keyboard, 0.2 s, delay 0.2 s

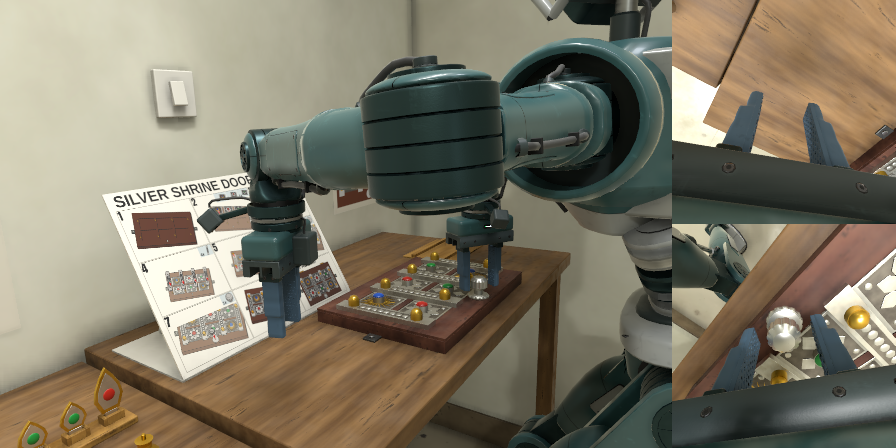R 247 300 861, 0 100 0, -95 0 -33, 50. L -77 245 591, 0 100 0, 29 0 96, 40. Base. Camera 359, -1 21 98, 100 5 0

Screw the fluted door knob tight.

R> r23 w1 q2
